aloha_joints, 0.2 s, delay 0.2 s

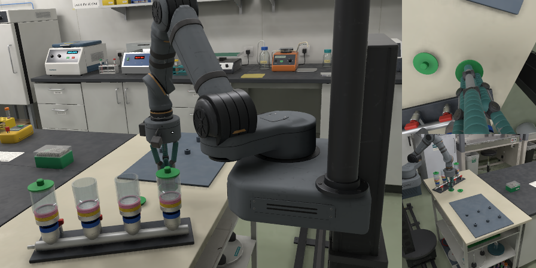R joints -47 91 36 115 -8 33 -16, 416 -118 73, 0 0 -100, -58 -82 0, 14. Torso joints 769. Base. Camera -38 846 564, 32 -90 -31, -95 -31 -6
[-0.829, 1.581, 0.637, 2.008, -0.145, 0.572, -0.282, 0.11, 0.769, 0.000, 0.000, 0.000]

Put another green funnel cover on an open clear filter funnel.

[-0.858, 1.488, 0.469, 2.009, -0.200, 0.769, -0.212, 0.07, 0.769, 0.000, 0.000, 0.000]
